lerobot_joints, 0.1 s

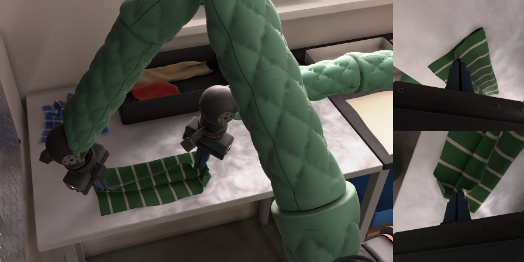R joints 95 -11 -90 94 -95 80 -41, 539 429 51, 12 18 -98, 53 82 22, 2. L joints 151 16 126 121 58 44 -43, 487 677 52, 31 -19 -93, 80 -48 36, 2. Torso joints 551. Camera -356 519 943, 75 -7 -66, -9 -100 0
{"right_j1.pos": 95.0, "right_j2.pos": -10.6, "right_j3.pos": -89.7, "right_j4.pos": 94.0, "right_j5.pos": -95.3, "right_j6.pos": 80.4, "right_j7.pos": -41.5, "right_grip.pos": 2, "left_j1.pos": 150.6, "left_j2.pos": 16.1, "left_j3.pos": 125.6, "left_j4.pos": 120.5, "left_j5.pos": 58.1, "left_j6.pos": 44.2, "left_j7.pos": -43.5, "left_grip.pos": 2, "t1.pos": 550.7}

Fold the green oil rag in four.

{"right_j1.pos": 94.6, "right_j2.pos": -10.3, "right_j3.pos": -90.3, "right_j4.pos": 95.6, "right_j5.pos": -97.3, "right_j6.pos": 78.9, "right_j7.pos": -40.3, "right_grip.pos": 2, "left_j1.pos": 151.9, "left_j2.pos": 18.2, "left_j3.pos": 125.6, "left_j4.pos": 120.9, "left_j5.pos": 58.5, "left_j6.pos": 44.1, "left_j7.pos": -46.1, "left_grip.pos": 2, "t1.pos": 550.7}
